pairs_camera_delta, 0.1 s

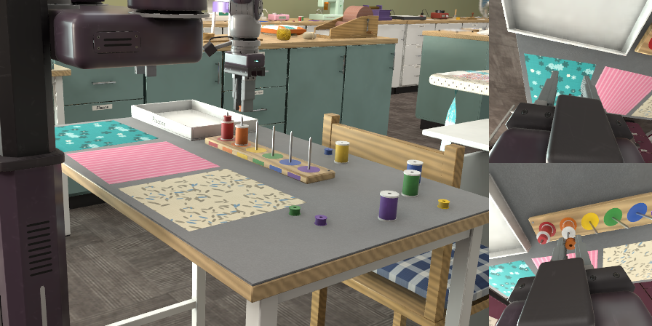R -3 -134 1439, -3 96 26, 59 23 -78, 20. L -257 -240 1607, -3 96 28, 59 24 -77, 46. Base. Camera 378, 3 -96 -28

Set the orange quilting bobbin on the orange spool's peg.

R: position x=-1 y=+0 z=+5 rotation rx=+0.5 ry=+0.0 rz=+0.1 grip=-3 | L: position x=+0 y=+0 z=+0 rotation rx=+0.0 ry=+0.0 rz=+0.0 | base forward=+0 left=+0 turn_left=+0.0
